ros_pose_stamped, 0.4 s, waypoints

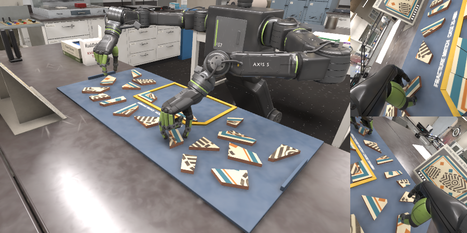R 562 -214 84, 0 1 -100, 87 49 1, 31, tips 15 15 125, 14 79 125, 6 44 74, -10 40 66, -21 38 59. L 591 240 26, 13 18 -97, -87 50 -3, 26, tips 15 -19 124, 15 -75 126, 6 -44 74, -10 -40 66, -21 -39 60. Base. Camera 951 663 399, -56 -66 -49, -77 63 2
right_pose: {position: {x: 0.5617, y: -0.2139, z: 0.0839}, orientation: {x: -0.505, y: -0.863, z: -0.003, w: 0.000}}
right_gripper: {position: 0.0313}
right_thumb: {thumb_x: 0.0148, thumb_y: 0.0150, thumb_z: 0.1247}
right_index: {index_x: 0.0145, index_y: 0.0789, index_z: 0.1255}
right_middle: {middle_x: 0.0060, middle_y: 0.0436, middle_z: 0.0740}
right_ring: {ring_x: -0.0095, ring_y: 0.0399, ring_z: 0.0657}
right_little: {little_x: -0.0212, little_y: 0.0385, little_z: 0.0592}
left_pose: {position: {x: 0.5915, y: 0.2400, z: 0.0259}, orientation: {x: -0.499, y: 0.859, z: 0.046, w: 0.105}}
left_gripper: {position: 0.0258}
left_thumb: {thumb_x: 0.0148, thumb_y: -0.0185, thumb_z: 0.1244}
left_index: {index_x: 0.0152, index_y: -0.0752, index_z: 0.1257}
left_middle: {middle_x: 0.0060, middle_y: -0.0435, middle_z: 0.0741}
left_ring: {ring_x: -0.0098, ring_y: -0.0401, ring_z: 0.0658}
left_little: {little_x: -0.0212, little_y: -0.0389, little_z: 0.0597}
base: {forward: 0.0000, left: 0.0000, turn_left: 0.000}

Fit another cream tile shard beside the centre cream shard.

right_pose: {position: {x: 0.5619, y: -0.2139, z: 0.0839}, orientation: {x: -0.506, y: -0.863, z: -0.003, w: 0.000}}
right_gripper: {position: 0.0314}
right_thumb: {thumb_x: 0.0150, thumb_y: 0.0151, thumb_z: 0.1247}
right_middle: {middle_x: 0.0060, middle_y: 0.0437, middle_z: 0.0735}
right_ring: {ring_x: -0.0096, ring_y: 0.0399, ring_z: 0.0656}
right_little: {little_x: -0.0208, little_y: 0.0385, little_z: 0.0585}
left_pose: {position: {x: 0.5911, y: 0.2397, z: 0.0252}, orientation: {x: -0.499, y: 0.859, z: 0.046, w: 0.105}}
left_gripper: {position: 0.0021}
left_thumb: {thumb_x: 0.0155, thumb_y: -0.0295, thumb_z: 0.1231}
left_index: {index_x: 0.0159, index_y: -0.0618, index_z: 0.1234}
left_middle: {middle_x: 0.0060, middle_y: -0.0435, middle_z: 0.0721}
left_ring: {ring_x: -0.0098, ring_y: -0.0402, ring_z: 0.0648}
left_little: {little_x: -0.0212, little_y: -0.0389, little_z: 0.0587}
base: {forward: 0.0001, left: 0.0000, turn_left: 0.000}
